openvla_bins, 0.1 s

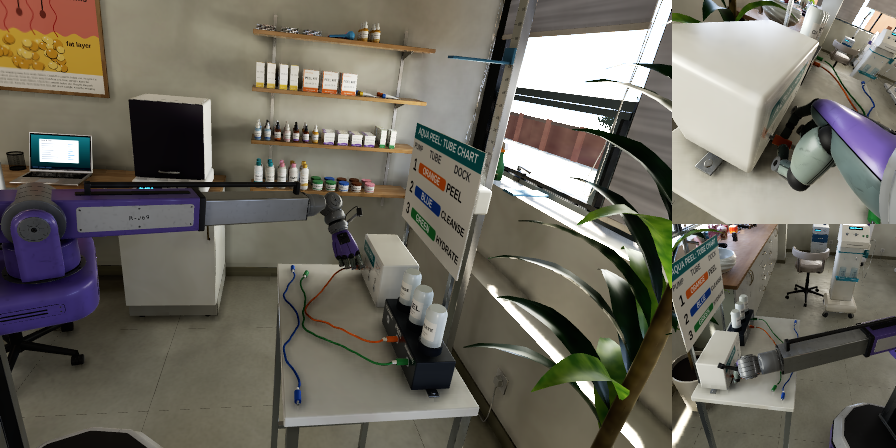R 68 148 1313, 25 87 42, 21 38 -90, 0, tips 18 37 104, 23 59 104, 7 33 70, -7 29 64, -17 31 56. Base. Camera 1523, 9 -93 -37

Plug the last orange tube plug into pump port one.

129 128 128 128 128 128 0 128 130 127 128 127 127 128 128 128 128 128 128 128 128 128 128 128 128
